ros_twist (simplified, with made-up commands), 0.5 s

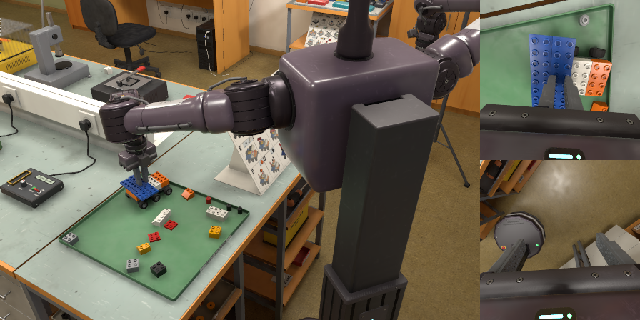R 387 -476 302, 0 0 -100, 0 -100 0, 110. L 502 440 80, 1 1 -100, 42 -91 0, 13. Base. Camera -724 498 970, 78 -25 -57, -32 -95 -3

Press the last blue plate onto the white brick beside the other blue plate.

right_twist: {linear: {x: 0.001, y: 0.000, z: 0.000}, angular: {x: 0.00, y: 0.00, z: 0.00}}
right_gripper: {position: 0.110}
left_twist: {linear: {x: 0.002, y: -0.001, z: 0.004}, angular: {x: 0.00, y: 0.00, z: 0.00}}
left_gripper: {position: 0.013}
cmd_vel: {linear: {x: 0.000, y: 0.000}, angular: {z: 0.000}}
